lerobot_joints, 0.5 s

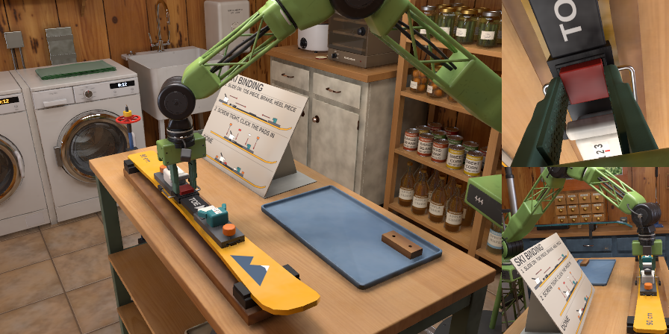R joints 8 48 78 0 54 64, 994 -138 941, 0 0 -100, 95 30 0, 35. Torso joints 605. Base. Camera 1059 976 1487, -19 -89 -40, -98 22 -2
{"j1.pos": 8.4, "j2.pos": 47.9, "j3.pos": 77.9, "j4.pos": 0.0, "j5.pos": 54.0, "j6.pos": 64.2, "grip.pos": 34, "t1.pos": 605.1, "forward.pos": 0.0, "left.pos": 0.0, "turn_left.pos": 0.0}

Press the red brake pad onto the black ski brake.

{"j1.pos": 8.4, "j2.pos": 47.6, "j3.pos": 77.9, "j4.pos": 0.0, "j5.pos": 54.3, "j6.pos": 64.2, "grip.pos": 0, "t1.pos": 604.7, "forward.pos": 0.0, "left.pos": -0.1, "turn_left.pos": 0.0}
